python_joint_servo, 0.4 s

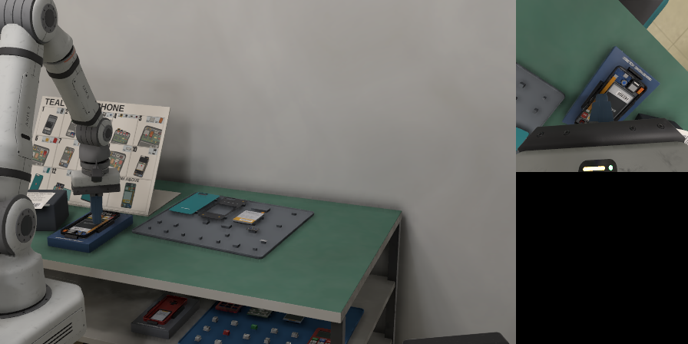R joints -9 19 128 6 32 -40, 457 73 854, 0 6 -100, -68 73 4, 0. Torso joints 432. Base. Camera -952 -996 1539, 87 39 -31, 41 -91 -1
arm.servo_j([-0.149, 0.336, 2.231, 0.112, 0.564, -0.698])
arm.gripper.move(0.000)
torso.move(0.432)
base.move(0.000, 0.000, 0.000)

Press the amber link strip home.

arm.servo_j([-0.019, 0.354, 2.245, 0.541, 0.613, -1.764])
